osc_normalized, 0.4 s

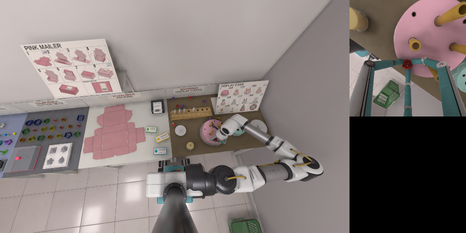R 301 -342 94, 0 0 -100, 25 -97 0, 19, tips 0 -18 198, 14 8 198, -13 8 198. Base. Camera 45 -12 1111, 42 -1 -91, -3 -100 -1

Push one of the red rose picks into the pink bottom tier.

[-0.009, -0.002, 0.013, 0.000, 0.000, 0.000, 0.69, 0.000, -0.151, 0.046, 0.190, 0.111, 0.075, -0.179, 0.105, 0.075, 0.000, 0.000, 0.000]
